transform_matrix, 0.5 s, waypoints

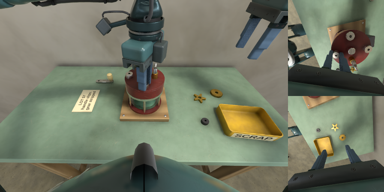R 428 -285 217, 0 0 -100, 100 -10 0, 60. L 359 -2 152, 0 0 -100, 90 -43 0, 20. Base. Head 0 46. Camera 110 0 356, 70 0 -72, 0 -100 0
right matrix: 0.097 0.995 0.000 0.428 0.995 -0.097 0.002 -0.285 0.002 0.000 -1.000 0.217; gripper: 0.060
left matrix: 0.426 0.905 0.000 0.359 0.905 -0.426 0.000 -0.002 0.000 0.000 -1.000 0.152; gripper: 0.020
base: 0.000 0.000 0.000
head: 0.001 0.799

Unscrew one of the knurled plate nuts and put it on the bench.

right matrix: 0.097 0.995 0.000 0.428 0.995 -0.097 0.001 -0.284 0.001 0.000 -1.000 0.217
left matrix: -0.668 0.744 0.000 0.359 0.744 0.668 -0.001 -0.002 -0.001 0.000 -1.000 0.152; gripper: 0.000
head: 0.000 0.797
